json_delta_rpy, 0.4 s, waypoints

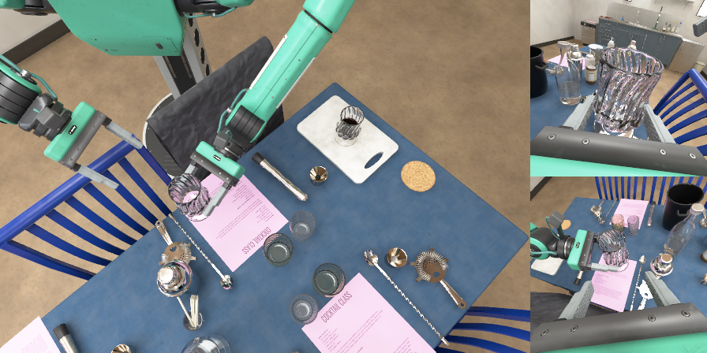R 584 135 389, 23 66 -71, 94 -33 0, 82. L 615 250 269, 80 -52 -28, -54 -84 1, 74. Camera 848 462 974, -39 -8 -92, -6 100 -6

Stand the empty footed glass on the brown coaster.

{"right": {"position": {"x": -8.0, "y": -24.1, "z": 44.0}, "rotation": {"roll": -0.1, "pitch": 0.1, "yaw": 0.2}}, "left": {"position": {"x": 14.0, "y": 100.3, "z": -10.3}, "rotation": {"roll": -0.4, "pitch": -0.3, "yaw": 4.7}, "grip": 0.58}}
